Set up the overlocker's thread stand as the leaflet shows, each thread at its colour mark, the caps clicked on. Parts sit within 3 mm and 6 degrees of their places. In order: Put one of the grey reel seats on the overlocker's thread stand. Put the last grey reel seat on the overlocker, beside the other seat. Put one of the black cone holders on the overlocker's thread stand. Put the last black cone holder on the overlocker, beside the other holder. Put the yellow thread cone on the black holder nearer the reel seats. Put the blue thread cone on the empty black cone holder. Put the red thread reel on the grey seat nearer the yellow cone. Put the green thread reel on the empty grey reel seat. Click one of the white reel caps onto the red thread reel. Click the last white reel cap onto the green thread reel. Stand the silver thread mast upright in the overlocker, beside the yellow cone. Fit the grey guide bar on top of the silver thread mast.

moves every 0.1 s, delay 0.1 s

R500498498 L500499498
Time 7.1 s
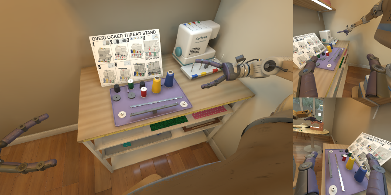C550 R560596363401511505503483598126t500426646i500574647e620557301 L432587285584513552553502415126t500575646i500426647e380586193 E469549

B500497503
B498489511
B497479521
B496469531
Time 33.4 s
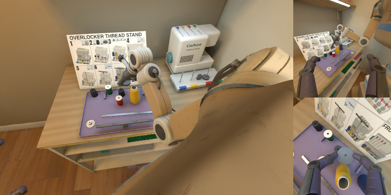C552 R474625372462586534570503572038t500481646i500536646e520608297 L419586264566513574574502433126t500575646i500426647e395585161 E452552

R552492524500512499500
R553493523500512499500
R552495521500512499500
R553496519500512499500e510500511
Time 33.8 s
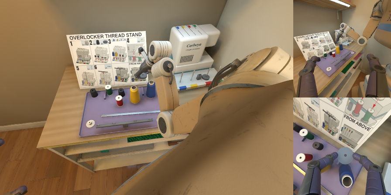C552 R496623382469587539581502558038t500481646i500536646e523608301 L419586264566513574574502433126t500575646i500426647e395585161 E452552

R554495516501512498500e512500511
R555495514501512497500
R555495513501511497500
R556496512501511498500t500513495i500478495
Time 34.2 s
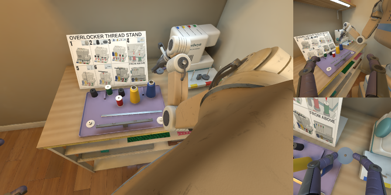C552 R519621389478587545590500544038t500481646i500536646e527608306 L419586264566513574574502433126t500575646i500426647e395585161 E452552

R555495510501510498500t500512496i500481496
R555494510501510498500t500513495i500478495
R555493511501511499500t500515494i500476494
R554493512501510501500t500516494i500475494
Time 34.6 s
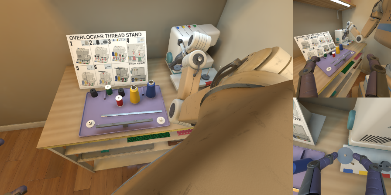C552 R543619394487587548595498530038t500481646i500536646e533607311 L419586264566513574574502433126t500575646i500426647e395585161 E452552

R555494513501510501500
R556495513500510501500
R556496511500509501500
R557498509500508501500
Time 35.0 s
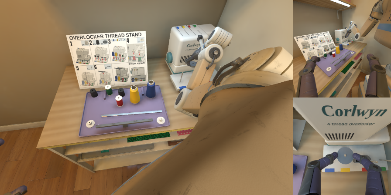C552 R567617400492586550599500516038t500481646i500536646e540603320 L419586264566513574574502433126t500575646i500426647e395585161 E452552

R555501507500507500500
R555502506500507499500
R555504504500507499500
R554505502500506498500
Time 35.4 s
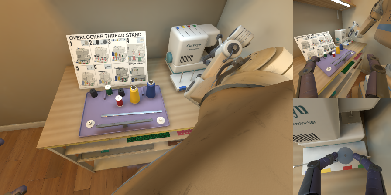C552 R590619403496586551600501506038t500481646i500536646e550598328 L419586264566513574574502433126t500575646i500426647e395585161 E452552

R544504501500505498500
R532503500500504498500
R518501499
Rt500513495i500478495
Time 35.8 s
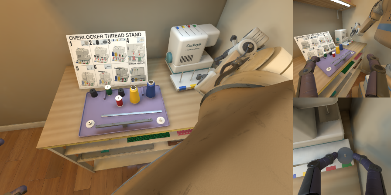C552 R607621404500586550600500499038t500481646i500536646e560593331 L419586264566513574574502433126t500575646i500426647e395585161 E452552

Rt500508498i500486498
Rt500506498i500488498
hold
hold
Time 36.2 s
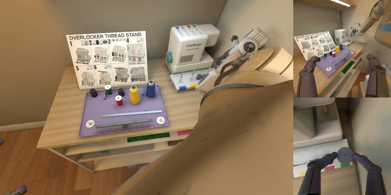C552 R608621404501586551600499499039t500480646i500536646e560593331 L419586264566513574574502433126t500575646i500426647e395585161 E452552

Rt500508498i500489498
R499498497
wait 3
R500499499
R500501500
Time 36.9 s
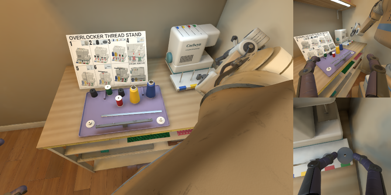C552 R608621403501586550600499499039t500480646i500536646e560593330 L419586264566513574574502433126t500575646i500426647e395585161 E452552

R499503501
R500503501
R500504499
R500504498
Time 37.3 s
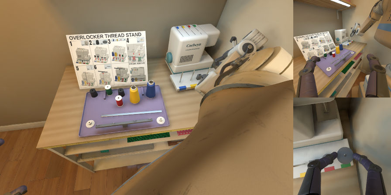C552 R607623404501586550600499499039t500480646i500536646e560593330 L419586264566513574574502433126t500575646i500426647e395585161 E452552

R500504499
R500502499t500507498i500488498
hold
hold
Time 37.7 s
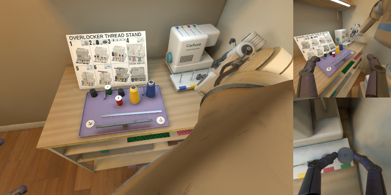C552 R607625404501586550600499499039t500481646i500536646e560594330 L419586264566513574574502433126t500575646i500426647e395585161 E452552

R500500499
R500509499
R500520499
R500526499
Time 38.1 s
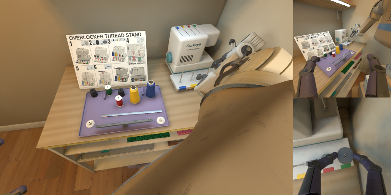C552 R608627404501586550600499499039t500481646i500536646e559594330 L419586264566513574574502433126t500575646i500426647e395585162 E452552

R500528498500500500500
R500523499t500508497i500485497
R500518499i500486498
R499512498t500509497i500484497
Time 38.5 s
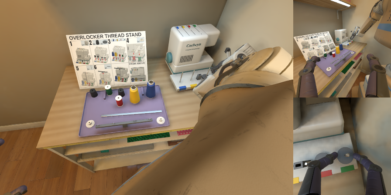C552 R608638404501586550600500499039t500481646i500536646e558595328 L419586264566513574574502433126t500575646i500426647e395585161 E452552

R499507498t500505499i500491499
R500503499t500502500i500497500
R500500499t500499500i500501500
Rt500497500i500503500
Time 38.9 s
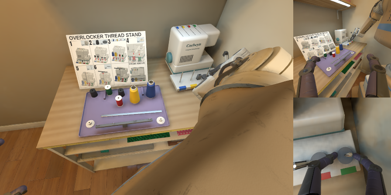C552 R607643404501586550600500499040t500480647i500537646e558596328 L419586264566513574574502433126t500575646i500426647e395585161 E452552

Rt500495500i500504500
Rt500484499i500506500
Rt500484499i500503500
Rt500485499i500498500
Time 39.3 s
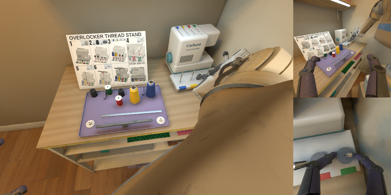C552 R608643404501586550600500499050t500474647i500541646e558596328 L419586264566513574574502433126t500575646i500426647e395585161 E452552

Rt500491499i500494500
Rt500494499i500493500
hold
Rt500496500
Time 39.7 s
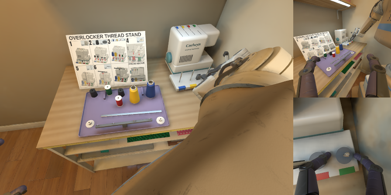C552 R608643404500586551600500500059t500463645i500538646e558596328 L419586264566513574574502433126t500575646i500426647e394585162 E452552

Rt500497500
hold
Rt500499501
hold
Rt500500501
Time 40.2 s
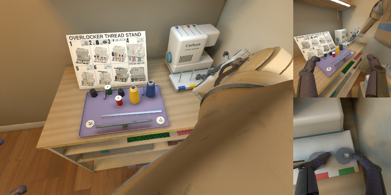C552 R607643404500586551600500500057t500462646i500536646e557596328 L419586264566513574574502433126t500575646i500426647e394585162 E452552

hold
R499496500t500501500
R499483500
R499467500t500501500
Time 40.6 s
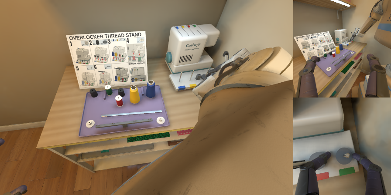C552 R607642404500586551600500500056t500463646i500536646e558596328 L419586264566513574574502433126t500575646i500426647e395585162 E452552

R497453500
R492448500500500500500
R485449499500498499500
R476459499500496499500
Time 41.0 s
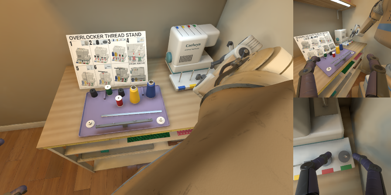C552 R606626404501586551600499500055t500464646i500536646e558594330 L419586264566513574574502433126t500575646i500426647e395585161 E452552

R463477498500495499500t500501499
R452493497500493498500
R447505495500492499500
R448510494500493500500e472514485
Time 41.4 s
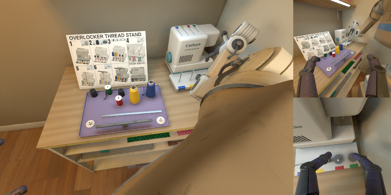C552 R591615404500586550600496507054t500465646i500536646e553597328 L419586264566513574574502433126t500575646i500426647e395585161 E452552

R447511493500493500500
R447510491500492501500
R448508490500492502500
R447506490500492502500
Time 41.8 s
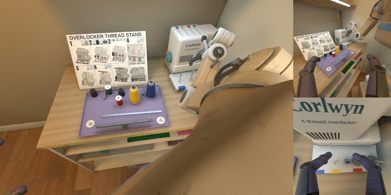C552 R569620401495586550598495517054t500465645i500536646e543603320 L419586264566513574574502433126t500575646i500426647e395585161 E452552

R447504489500492502500
R447502489500492502500
R447501489500493502500
R447501489499493502500
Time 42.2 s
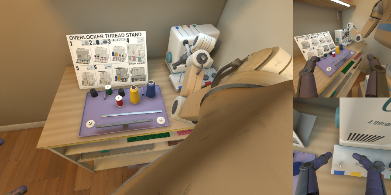C552 R546623397488586549596497528054t500465645i500536646e535606313 L419586264566513574574502433126t500575646i500426647e395585161 E452552

R449500489499492502500
R449499489500492503500
R448499489500493503500
R447499489500493502500
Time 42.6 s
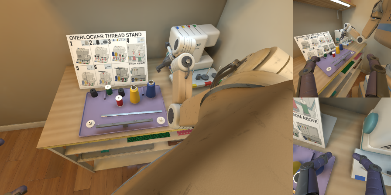C552 R523623393481586547592500538054t500465645i500536646e531608308 L419586264566513574574502433126t500575646i500426647e395585161 E452552

R448500489500492501500
R448500490500492502500
R448500490499493502500
R447501491499493501500
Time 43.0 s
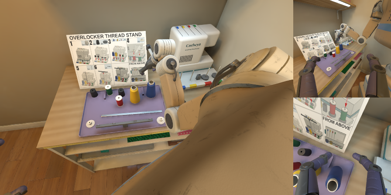C552 R499624388475586544588501548054t500465645i500536646e529608306 L419586264566513574574502433126t500575646i500426647e395585162 E452552

R447502492500492500500
R448503493500492500500
R448504493500492500500
R448505493500492499500
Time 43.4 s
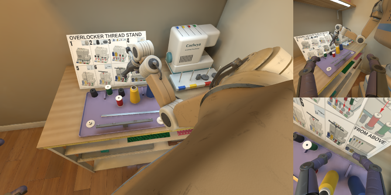C552 R476625385471587540582501557054t500465645i500536646e525605310 L419586264566513574575502433126t500575646i500426647e395585161 E452552

R448507492501492499500
R449508492501492499500
R450508490500491499500
R449508487500490500500
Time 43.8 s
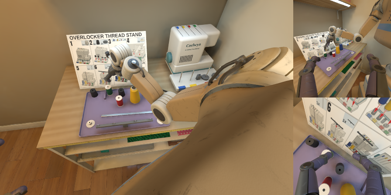C552 R454629382469587538575499566054t500465645i500536646e517600314 L420586264566513574575502433126t500575646i500426647e396585161 E452552

R451508484500490501500e475483503
R453508482500489502500
R463505484500491502500
R474502487500493503500
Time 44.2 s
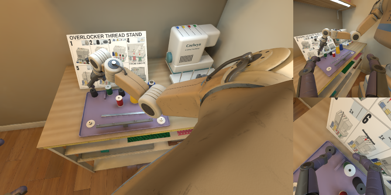C552 R432633375464587532565499576054t500465645i500536646e507593315 L420586264566513574575502433126t500575646i500426647e396585161 E452552

R487500492
hold
R501499500
hold
